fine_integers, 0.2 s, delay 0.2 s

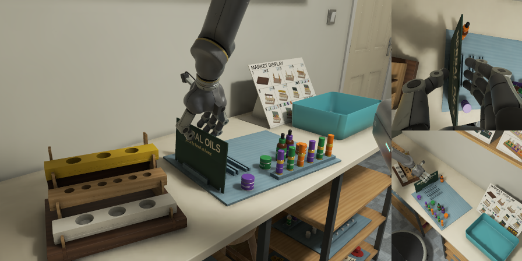R 584 -204 152, 25 -37 -89, -59 -79 17, 33, tips 0 -30 175, 30 26 178, 0 26 178, -30 26 178. Base. Camera 297 629 475, 32 -89 -34, -94 -34 0
58423,-20431,15227,26763,-8373,5145,3310,0,-2998,17547,3034,2648,17824,0,2642,17826,-3034,2636,17804,0,0,0

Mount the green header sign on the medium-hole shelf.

58389,-20493,13060,26762,-8374,5156,1739,0,-2195,17549,3034,1883,17830,0,1877,17831,-3034,1918,17811,0,-1,-2
